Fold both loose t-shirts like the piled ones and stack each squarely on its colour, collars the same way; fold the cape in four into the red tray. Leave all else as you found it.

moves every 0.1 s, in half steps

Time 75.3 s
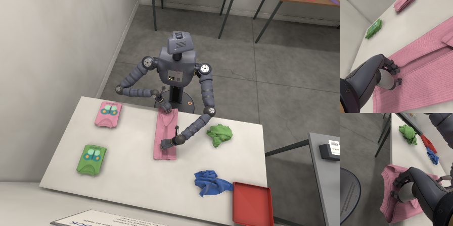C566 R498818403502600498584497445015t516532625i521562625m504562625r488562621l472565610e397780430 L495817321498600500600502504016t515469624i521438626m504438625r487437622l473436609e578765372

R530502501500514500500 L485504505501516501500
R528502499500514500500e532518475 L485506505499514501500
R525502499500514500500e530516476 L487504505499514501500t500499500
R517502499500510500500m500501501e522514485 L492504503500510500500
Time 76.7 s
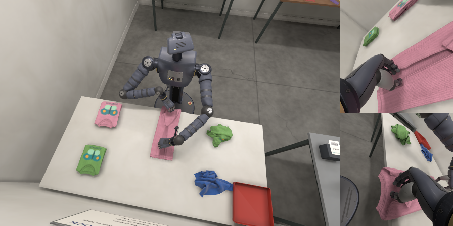C566 R504809402502600499577498436021t515529625i521564625m504566626r488565621l472566610e406782420 L492811322498600500600502493020t515471624i521436626m504436625r487435622l473433609e574762371

R491472486501504501500i500502500m500500499 L506478497501490499500m500498500
R488484475503508500500t500498500i500502500m500501500r500502500 L507486493501484499500t500502500i500498500m500498500r500498500l500498500
R482490461503512500500m500501500 L510490490501482499500
R479492450503512500500t500498500i500502500m500502500r500502500l500502500 L511490488503482500500t500502500i500498500m500498500r500498500l500498500e517484499
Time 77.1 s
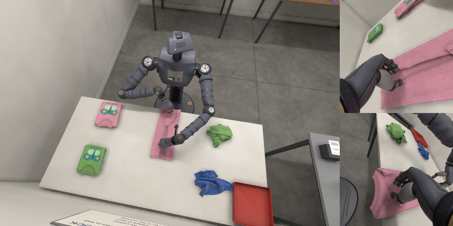C566 R501804397502600500573499432024t515527625i521566625m504566625r488567621l472569610e405778419 L493807321499600501600501503024t515473624i521434626m504434625r487433622l473431609e576760371

R473494439500510500500 L512492484501482499500e514484500
R467492427500510500500t500498500i500502500m500502500r500502500l500503500 L515494481501482499500t500502500i500498500m500498500r500498500l500498500
R462494418503512500500 L516494480501482499500
R462494412501512499500t500497500i500502500m500502500r500502500 L516494477501482499500t500502500i500498500m500498500r500498500l500498500
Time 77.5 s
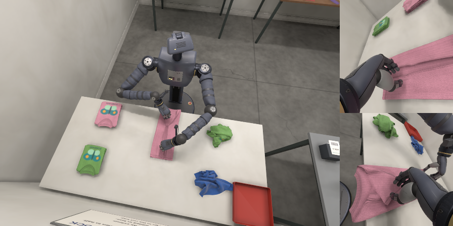C566 R495803382502600502568500426027t515526625i521568625m504569625r488569621l472571610e402775420 L496805317499600502599500517028t515475624i521432626m504431625r487431622l473429609e579758371

R459496406500512500500 L518496475501482499500t500502500
R456494401500512500500i500502500m500502500r500502500l500502500 L518496475503482500500t500502500i500498500m500498500r500498500l500498500
R456496398503510500500i500502500 L516496474501482499500
R457496397503510500500t500498500i500502500m500502500r500502500l500503500e511482480 L516496474501482499500t500502500i500498500m500498500r500498500l500498500
